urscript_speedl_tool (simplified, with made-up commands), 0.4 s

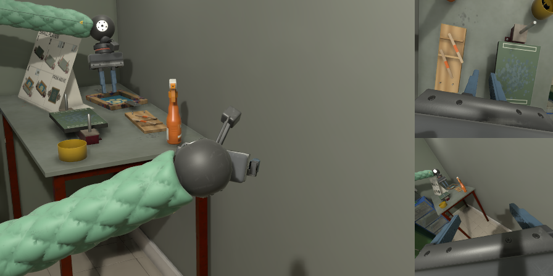R 25 397 1084, 16 27 95, 97 13 -20, 110. L -334 512 2077, 11 95 -30, -94 0 -34, 24. Base. Camera 639, 0 31 95, 100 1 0

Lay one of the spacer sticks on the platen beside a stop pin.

right: speedl(in_tool([0.000, 0.000, 0.000, 0.00, 0.00, 0.00]), a=5)
right: rq_move(0)
left: speedl(in_tool([0.081, -0.191, 0.073, 0.46, 0.27, -1.17]), a=5)
left: rq_move(199)
set_base([0.000, 0.000, -0.002])
